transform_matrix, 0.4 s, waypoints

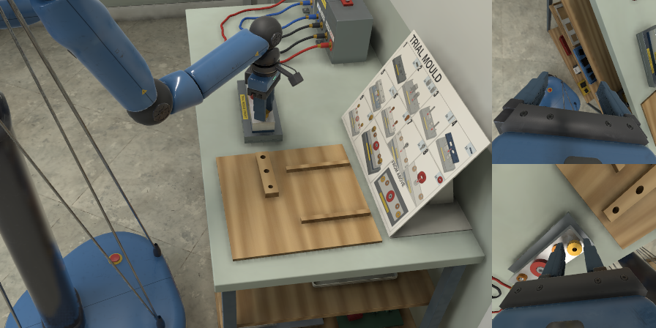R 521 -87 88, 0 0 -100, -75 -67 0, 36. L 200 233 124, 49 7 -87, 55 -80 24, 94. Base. Camera 34 -1085 968, 29 66 -69, 92 -40 0
right matrix: 0.666 -0.746 -0.001 0.521 -0.746 -0.666 -0.002 -0.087 0.001 0.002 -1.000 0.088; gripper: 0.036
left matrix: 0.677 0.551 0.488 0.200 0.597 -0.799 0.074 0.233 0.431 0.241 -0.870 0.124; gripper: 0.094
base: 0.000 0.000 0.000

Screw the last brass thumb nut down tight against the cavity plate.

right matrix: 1.000 0.022 0.000 0.521 0.022 -1.000 -0.003 -0.087 0.000 0.003 -1.000 0.088; gripper: 0.000
